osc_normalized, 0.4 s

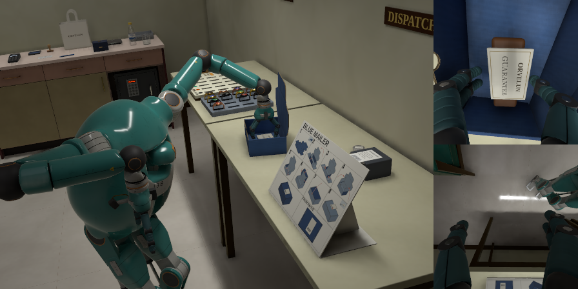R 303 -353 152, 0 1 -100, -69 73 1, 126, tips 0 -75 146, 12 74 147, -12 74 147. L 338 576 48, 0 -1 -100, 86 52 -1, 81, tips 0 50 145, 12 -48 147, -12 -49 146. Base. Camera 967 -1194 879, -41 82 -41, 91 41 -9

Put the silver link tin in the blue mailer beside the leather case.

[-0.052, -0.056, 0.190, 0.017, -0.037, -0.584, -0.58, 0.000, 0.102, -0.003, 0.000, -0.114, -0.005, 0.000, -0.117, -0.005, -0.028, -0.011, 0.406, 0.000, 0.000, 0.000, -0.29, 0.000, 0.000, 0.000, 0.000, 0.000, 0.000, 0.000, 0.000, 0.000, 0.000, 0.000, 0.000]
